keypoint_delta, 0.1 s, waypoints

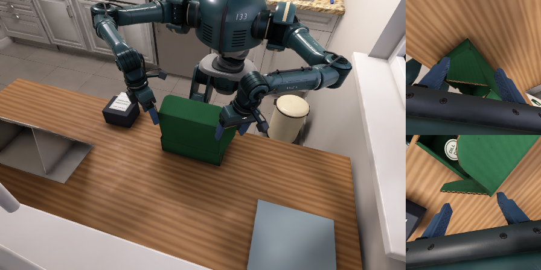R -166 609 629, 19 98 -6, 52 -15 -84, 80. L 106 608 544, -19 98 5, -91 -16 -38, 80. Base. Camera 1621, 2 75 66, 100 -3 0

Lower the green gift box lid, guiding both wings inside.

R502504505507498491495502509 L501504505510502503492498496 B500500500
